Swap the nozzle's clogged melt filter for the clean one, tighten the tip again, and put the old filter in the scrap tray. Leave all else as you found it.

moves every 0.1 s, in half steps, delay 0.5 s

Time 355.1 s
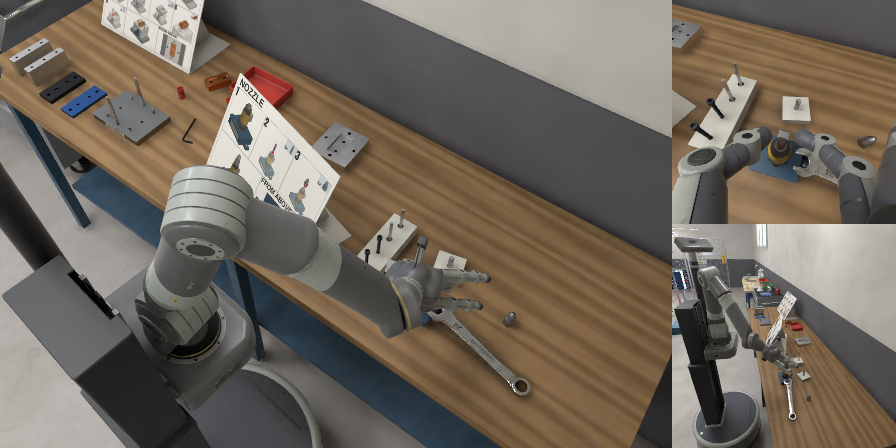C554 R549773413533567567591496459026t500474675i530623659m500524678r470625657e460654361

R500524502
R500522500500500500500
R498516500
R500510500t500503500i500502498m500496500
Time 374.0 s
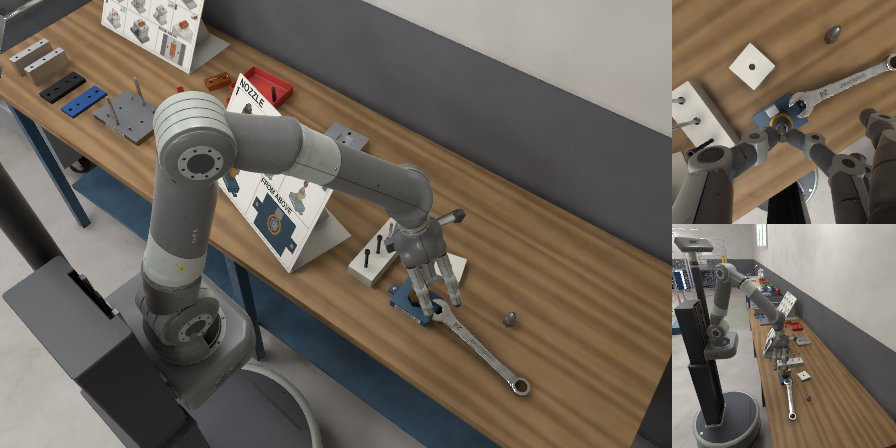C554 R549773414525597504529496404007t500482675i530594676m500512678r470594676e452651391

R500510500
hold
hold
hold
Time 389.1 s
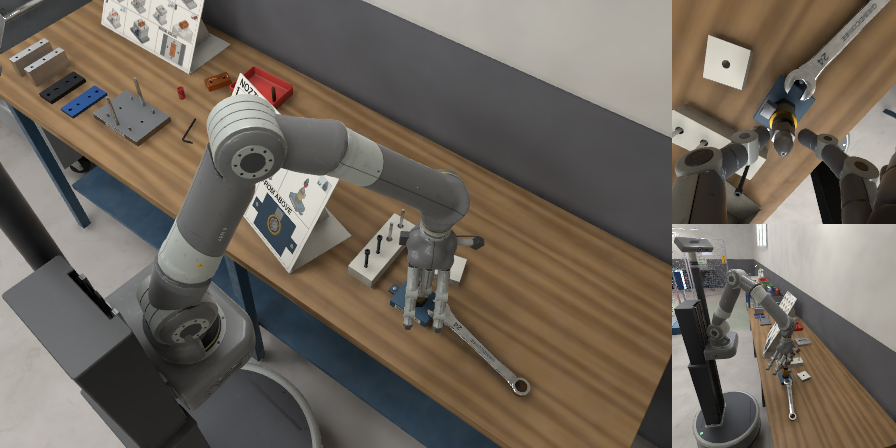C554 R549781415500600500499500400033t500471676i530625657m500527678r470625657e468658397

R500500500500398502500
R500500500500398502500
R500500500500398500500
R500500500500398500500e507500475
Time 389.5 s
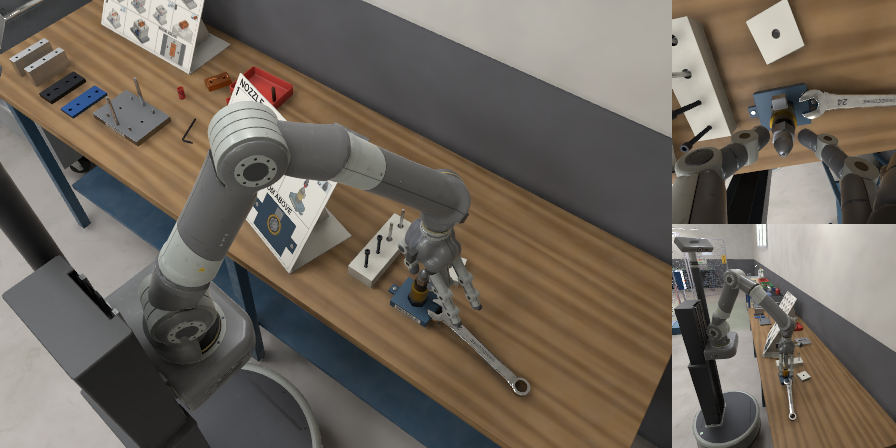C554 R550781415501600500571499429033t500471676i530625657m500527678r470625657e470658394

R500500500500398500500
R500500500500398500500
R500500502500398500500
R500500502500396500500
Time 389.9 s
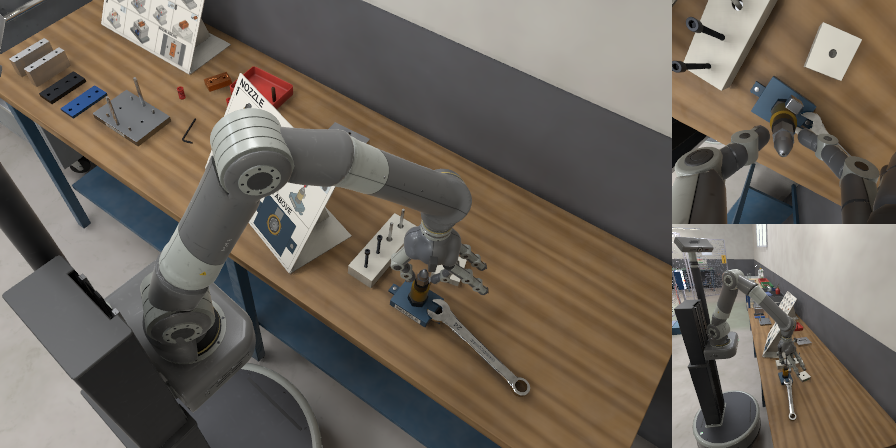C554 R550781415500600500600500501033t500471676i530625657m500527678r470625657e471658390

R500500500500398502500
R500500500498398500500
R500500500500398500500
R498498500500398500500
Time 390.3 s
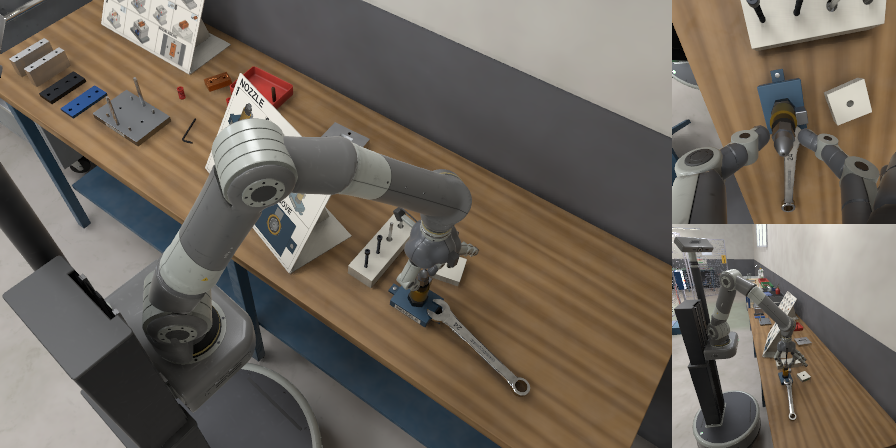C554 R550781415501600500570499572033t500471676i530625657m500527678r470625657e472658385

R500500498500398500500
R500500498500398500500
R500500500500398500500
R500500500498398500500
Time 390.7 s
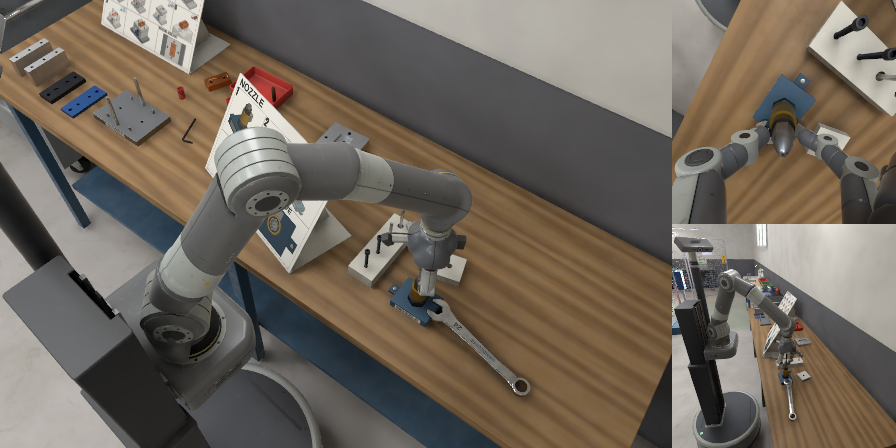C554 R550781415501600500497500600033t500471676i530625657m500527678r470625657e473658382

R498500500498404500500t500505500m500494499
R500500500500420500500
R500500500500442500500m500494500
R500500500500472500500t500505500m500495500
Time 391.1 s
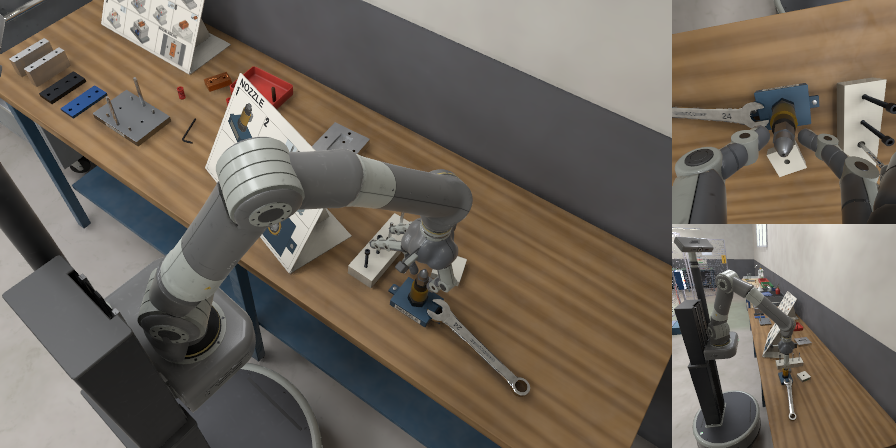C554 R549781415500600500427500568033t500471676i530625657m500527678r470625657e475659378

Rt500505500m500495500
Rt500501500m500498499
Rt500504498i500497502m500492497r500497502
R500500500500508500500t500508496i500493506m500486494r500493506
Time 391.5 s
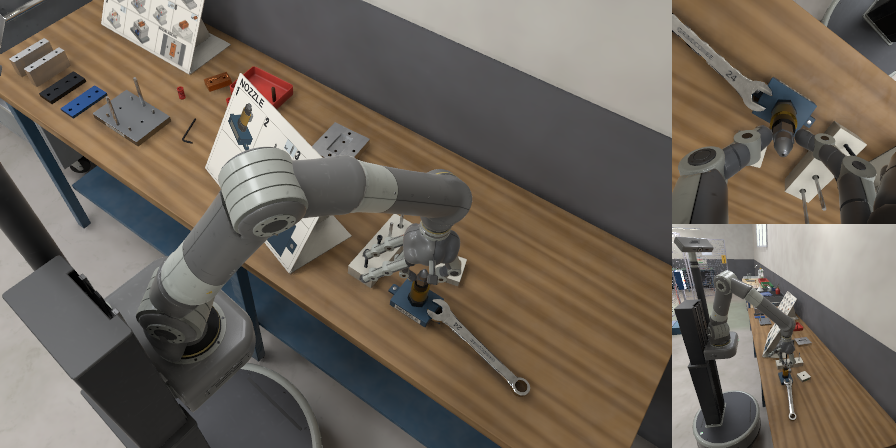C554 R549781414501600500400501508025t500474676i530625657m500522678r470625657e476659374

R500500500500530500500t500511496i500493506m500482493r500492506e500502498
R500500500500556500500i500492506r500492506
R500500500500580500500i500492506r500492506
R500500500500596500500i500492506r500492505
R500498500502604500500i500492505r500492505
